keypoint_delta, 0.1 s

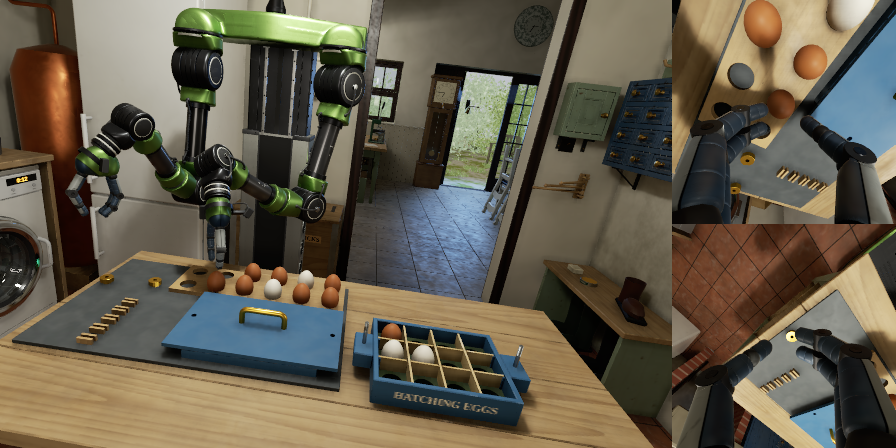R -555 322 868, -9 99 -11, 64 14 76, 25, tips 0 -22 145, 12 20 146, -12 20 146. L -245 400 834, 3 100 -6, 41 -7 -91, 36, tips 0 27 146, 12 -26 147, -12 -26 147. Base. Camera 501, 4 32 95, 99 -12 0

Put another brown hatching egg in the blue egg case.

R500500500497499497503501504t500500500i500500500m500500500 L500500500503500494497500506t500504500i500497500m500497500 B500500500
